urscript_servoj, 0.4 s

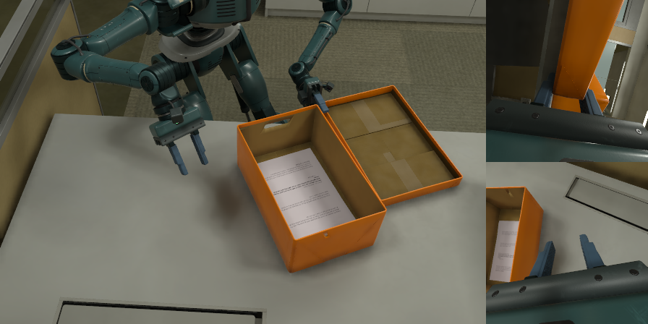R joints 84 85 -68 102 -103 71 24, 504 -483 276, 61 -7 -79, -10 -99 1, 43. L joints 28 42 -87 107 107 54 24, 440 74 20, 91 -40 0, 0 -1 100, 38. Torso joints 328. Camera 1139 -910 1193, -47 43 -77, 67 75 1
servoj([1.4701, 1.4847, -1.1891, 1.7858, -1.7896, 1.2375, 0.4166]) # right
rq_move(154) # right
servoj([0.4922, 0.7315, -1.5099, 1.8701, 1.8737, 0.9340, 0.4206]) # left
rq_move(167) # left
set_torso([0.328])

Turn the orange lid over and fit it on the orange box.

servoj([0.5310, 0.7521, -1.5292, 1.9350, 1.8987, 0.9704, 0.2436]) # left
rq_move(191) # left
